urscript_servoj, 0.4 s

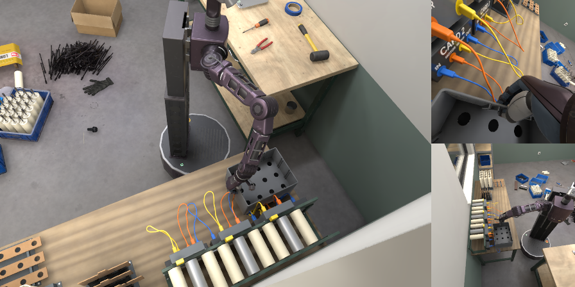R joints 108 44 138 87 33 23 -91, 233 -585 859, 38 -5 -92, -91 -19 -36, 0, tips 6 33 103, 18 40 103, 4 48 105, -10 52 101, -22 52 94. Torso joints 714. Base. Camera 55 -1106 2232, 4 49 -87, 100 6 8
servoj([1.8773, 0.7602, 2.4110, 1.5142, 0.5700, 0.3931, -1.5942])
rq_move(255)
set_thumb([0.006, 0.033, 0.103])
set_index([0.018, 0.040, 0.103])
set_middle([0.004, 0.048, 0.105])
set_ring([-0.010, 0.052, 0.101])
set_little([-0.022, 0.052, 0.094])
set_torso([0.714])
set_base([0.000, 0.000, 0.0000])

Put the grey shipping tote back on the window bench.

servoj([1.8683, 0.7873, 2.4135, 1.4572, 0.5718, 0.4660, -1.5769])
set_thumb([0.018, 0.070, 0.080])
set_index([0.016, 0.026, 0.095])
set_middle([0.005, 0.035, 0.099])
set_ring([-0.010, 0.048, 0.100])
set_little([-0.023, 0.042, 0.091])
set_base([0.000, 0.000, -0.0004])
